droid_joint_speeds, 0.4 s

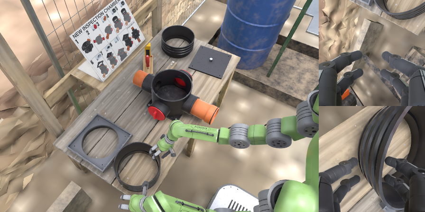R joints -18 24 18 41 42 -74 -28, 623 62 99, 23 41 -88, 44 77 47, 46, tips 18 -31 147, 18 31 146, -18 30 146, -18 -31 146. L joints 26 -10 48 89 44 -114 39, 552 397 322, 55 14 -82, -73 -39 -56, 33, tips 18 24 146, 18 -25 147, -18 -24 146, -18 24 147. Torso joints 693. Base. Camera 303 534 1474, 30 -46 -83, -84 -55 0

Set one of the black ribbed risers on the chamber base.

[0.00, 0.00, 0.00, 0.00, 0.00, 0.00, 0.00, 0.70, 0.000, 0.015, -0.003, 0.000, -0.011, 0.000, 0.000, -0.011, 0.000, 0.000, 0.011, 0.000, 0.00, 0.00, 0.00, 0.00, 0.00, 0.00, 0.00, 0.74, 0.000, 0.000, 0.000, 0.000, 0.000, 0.000, 0.000, 0.000, 0.000, 0.000, 0.000, 0.000, 0.000, 0.000, 0.000, 0.000]
